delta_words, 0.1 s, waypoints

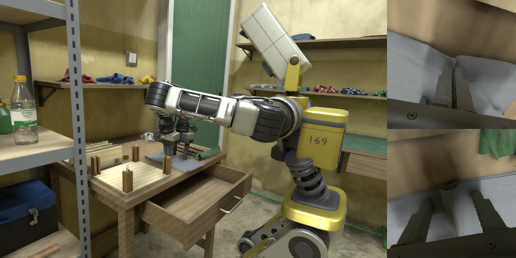R -47 365 1017, -5 100 -7, 83 0 -55, 56. L -95 348 944, 7 99 9, -83 1 56, 2. Base. Camera 1182, 1 22 98, 100 -6 0

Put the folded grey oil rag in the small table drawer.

R down 4 tipaway 0 close 1 L right 0 tipaway 0 open 3 B500500500
